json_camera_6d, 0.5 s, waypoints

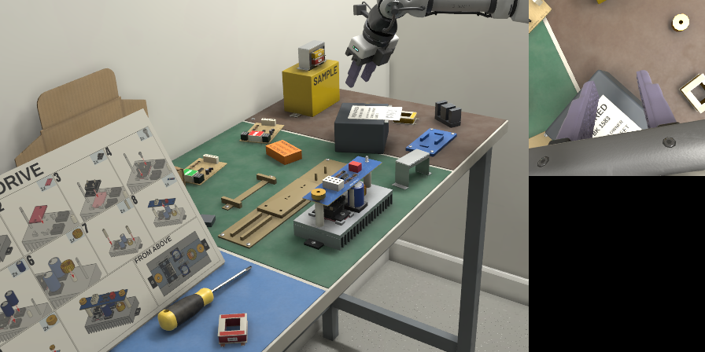R 218 -226 1627, -22 64 74, 78 -34 53, 40. Base. Camera 697, -7 -89 -46
{"arm": {"position": [0.218, -0.226, 1.627], "rotation": [-0.592, -0.689, 0.419, 0.776, -0.345, 0.529], "gripper": 0.040}, "base": [0.000, 0.000, 0.000]}

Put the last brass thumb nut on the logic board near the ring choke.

{"arm": {"position": [0.248, -0.274, 1.731], "rotation": [-0.553, -0.764, 0.334, 0.783, -0.339, 0.522], "gripper": 0.040}, "base": [0.000, 0.000, 0.000]}
